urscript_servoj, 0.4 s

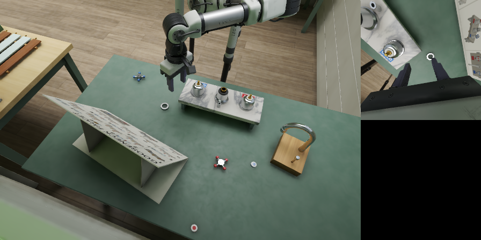R joints -68 109 83 122 70 86 -120, 636 27 157, 0 0 -100, 91 -41 0, 54. Torso joints 590. Base. Camera 1125 220 719, -51 -19 -84, -34 94 0
servoj([-1.1867, 1.9093, 1.4409, 2.1287, 1.2208, 1.4983, -2.1012])
rq_move(131)
set_torso([0.590])
set_base([0.000, 0.000, 0.0000])

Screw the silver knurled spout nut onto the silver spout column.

servoj([-1.0141, 1.8550, 1.6292, 2.1248, 1.3597, 1.3622, -2.4905])
set_torso([0.591])
